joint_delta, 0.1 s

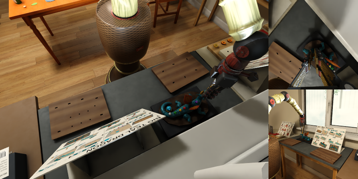R joints 0 39 18 73 0 51 142, 734 5 131, 0 0 -100, 62 -78 0, 10. Torso joints 195. Camera 806 -441 694, -43 27 -86, 56 83 -2

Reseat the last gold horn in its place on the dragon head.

R501501500499500501500510
